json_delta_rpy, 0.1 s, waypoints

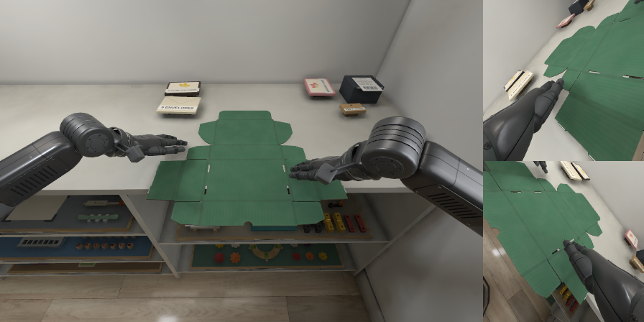R 452 -186 854, -16 -8 -98, 91 38 -18, 30, tips 55 104 75, 27 144 97, 5 153 102, -18 145 97, -40 122 87. L 579 229 824, 3 -5 -100, -87 50 -5, 28, tips 55 -104 74, 27 -143 97, 5 -149 107, -17 -145 97, -40 -121 88. Base. Head 0 36. Camera 158 0 1273, 71 0 -71, 0 -100 0

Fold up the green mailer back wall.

{"right": {"position": {"x": -60.8, "y": 46.0, "z": 10.7}, "rotation": {"roll": -0.7, "pitch": 3.5, "yaw": 1.4}, "thumb": {"thumb_x": 0.5, "thumb_y": 0.7, "thumb_z": -0.8}, "index": {"index_x": 0.3, "index_y": -0.8, "index_z": 0.5}, "middle": {"middle_x": 0.0, "middle_y": 0.4, "middle_z": -0.4}, "little": {"little_x": -1.0, "little_y": 2.2, "little_z": -3.1}}, "left": {"position": {"x": 62.0, "y": 3.8, "z": -17.2}, "rotation": {"roll": -4.6, "pitch": -8.6, "yaw": -9.0}, "thumb": {"thumb_x": -0.1, "thumb_y": 0.0, "thumb_z": 0.1}, "index": {"index_x": 0.2, "index_y": 0.1, "index_z": -0.1}, "middle": {"middle_x": -0.8, "middle_y": -4.0, "middle_z": -4.9}, "ring": {"ring_x": 0.1, "ring_y": 0.0, "ring_z": 0.0}, "little": {"little_x": -0.7, "little_y": -2.1, "little_z": -3.1}}, "base": {"forward": -0.3, "left": 0.4, "turn_left": 0.0}, "head": {"pan": 0.1, "tilt": 0.0}}
